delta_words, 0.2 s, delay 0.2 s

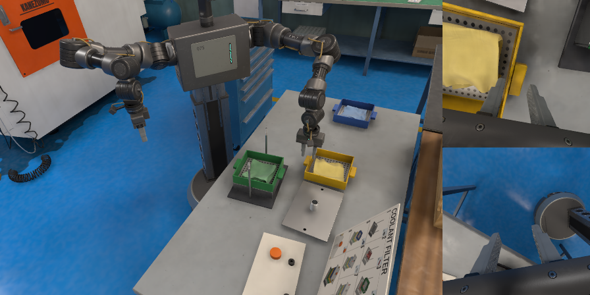R -389 749 1013, 0 100 0, -31 0 95, 49. L 305 964 1060, 0 100 0, -88 0 47, 36. Base. Camera 1041, -6 64 77, 100 9 0

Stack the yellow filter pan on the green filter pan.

R right 0 L right 1 down 15 near 1 B500500500
